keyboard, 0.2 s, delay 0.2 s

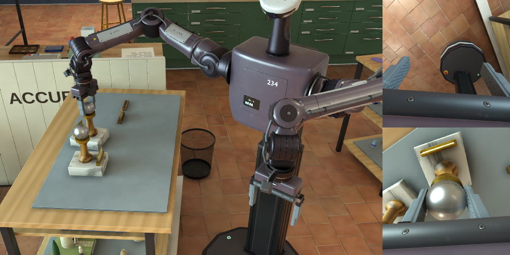R -416 860 1458, 0 100 0, 45 0 89, 54. L 227 761 781, 0 100 0, -80 0 59, 110. Base. Camera 1031, 1 54 84, 100 -2 0

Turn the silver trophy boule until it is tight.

R> z11
